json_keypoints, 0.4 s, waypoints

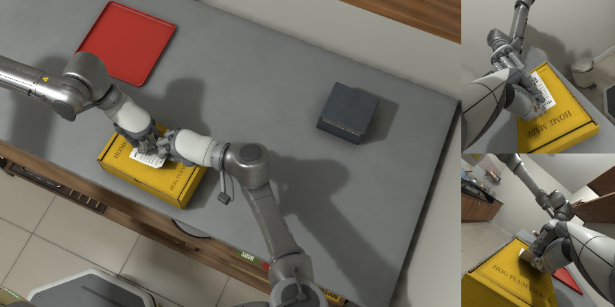R 544 -134 109, -3 60 -80, -3 80 60, 0, tips 17 41 134, 24 55 135, 8 54 136, -12 50 130. L 543 -58 90, -8 -3 -100, 5 100 -4, 4, tips 17 -40 135, 25 -61 135, 6 -60 134, -11 -61 132. Base. Camera 202 -469 1253, 33 16 -93, 42 -91 -1
{"right": {"points": [547.5, -206.1, 205.1, 544.2, -142.1, 103.1, 543.6, -126.1, 115.1], "thumb": [16.9, 40.9, 134.3], "index": [24.4, 54.8, 134.5], "middle": [7.7, 54.0, 135.8], "ring": [-11.6, 49.9, 130.2]}, "left": {"points": [552.7, -54.5, 209.4, 543.7, -46.3, 89.4, 542.4, -70.6, 90.3], "thumb": [16.7, -39.5, 134.6], "index": [25.1, -60.7, 135.5], "middle": [6.3, -59.6, 134.3], "ring": [-11.3, -61.2, 131.7]}, "base": [0.0, 0.0, 0.000]}

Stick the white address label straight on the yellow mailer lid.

{"right": {"points": [547.9, -206.2, 204.9, 544.5, -143.3, 102.2, 543.8, -125.2, 115.7], "thumb": [16.3, 37.1, 134.1], "index": [24.8, 59.3, 134.3], "middle": [7.2, 58.1, 135.6], "ring": [-11.6, 54.7, 130.2]}, "left": {"points": [553.8, -53.5, 198.9, 543.6, -45.2, 79.0, 542.3, -69.2, 79.8], "thumb": [16.8, -41.0, 134.4], "index": [24.6, -60.8, 135.9], "middle": [7.3, -62.6, 137.3]}, "base": [-0.1, -0.1, 0.000]}
